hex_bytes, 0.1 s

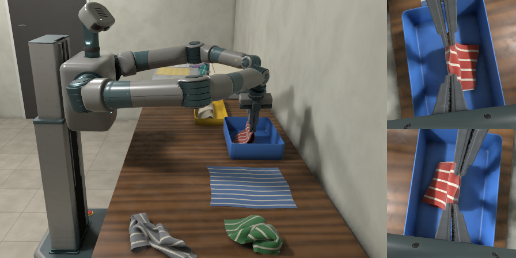R 267 578 1457, 4 96 27, 100 -4 0, 4. L 275 577 1551, 4 96 -28, -100 4 0, 2. Base. Camera 676, 1 37 93, 100 -2 0

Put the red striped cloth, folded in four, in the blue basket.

7E984984F8177FD80DFFF7ED7B684C7DE7F67F5FB7800800800
